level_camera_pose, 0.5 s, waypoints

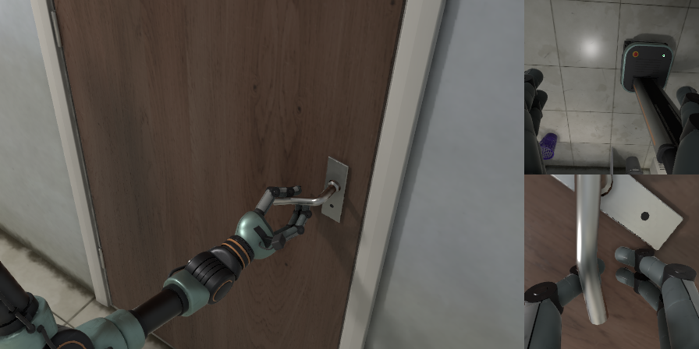R 99 1023 949, 69 -10 72, 49 80 -35, 10, tips 0 -15 146, 12 11 146, -12 11 146. L -724 786 1173, 0 100 0, 81 0 -59, 126, tips 0 75 145, 12 -74 147, -12 -74 147. Camera 1989, 2 71 70, 100 -3 0
R525756487569490572549580465010t500500500i500500500m500500500 L319697543500600500581500441126t500500500i500500500m500500500

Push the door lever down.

R524757484570489571551577461004t500507499
